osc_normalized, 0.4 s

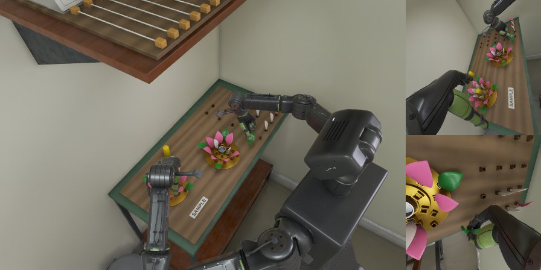R 467 -277 81, -73 27 -63, 35 -64 -68, 3, tips 15 36 124, 24 54 125, 7 54 125, -10 43 56, -22 41 51. L 461 202 310, 0 0 -100, -70 72 0, 96, tips 15 12 123, 21 -106 124, 4 -106 125, -13 -107 122, -28 -104 102. Base. Camera 15 488 1192, 45 -44 -78, -73 -68 -4

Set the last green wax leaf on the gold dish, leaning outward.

[-0.009, 0.110, 0.002, -0.015, 0.001, -0.460, 1.00, 0.000, 0.000, 0.000, 0.000, 0.000, 0.000, 0.000, 0.000, 0.000, 0.000, 0.000, 0.000, 0.000, 0.000, 0.000, 0.000, 0.000, 0.000, 0.000, 0.000, 0.000, -1.00, 0.000, 0.000, 0.000, 0.000, 0.000, 0.000, 0.000, 0.000, 0.000, 0.000, 0.000, 0.000, 0.000, 0.000, 0.000, 0.000, 0.000, 0.000]
